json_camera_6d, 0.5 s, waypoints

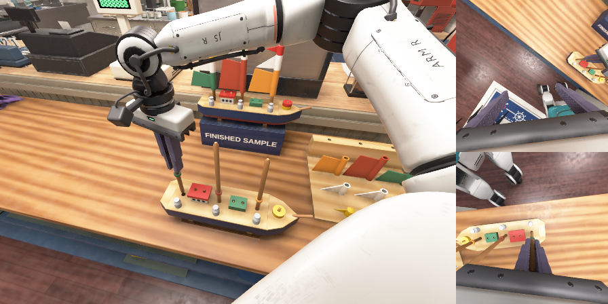R -133 32 468, -1 72 70, -89 -33 33, 11. L -422 -35 80, 0 72 69, 84 -37 38, 128. Base. Head -32 44. Camera 547, 0 -72 -69
{"right": {"position": [-0.133, 0.032, 0.468], "rotation": [-0.461, 0.617, -0.638, -0.887, -0.326, 0.326], "gripper": 0.011}, "left": {"position": [-0.422, -0.035, 0.080], "rotation": [-0.535, -0.587, 0.608, 0.845, -0.373, 0.384], "gripper": 0.128}, "base": [0.000, 0.000, 0.000], "head": [-0.563, 0.768]}

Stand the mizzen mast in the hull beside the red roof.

{"right": {"position": [-0.132, 0.045, 0.481], "rotation": [-0.461, 0.611, -0.643, -0.887, -0.324, 0.329], "gripper": 0.000}, "left": {"position": [-0.422, -0.035, 0.080], "rotation": [-0.535, -0.587, 0.608, 0.845, -0.373, 0.384], "gripper": 0.128}, "base": [0.000, 0.000, 0.000], "head": [-0.560, 0.766]}
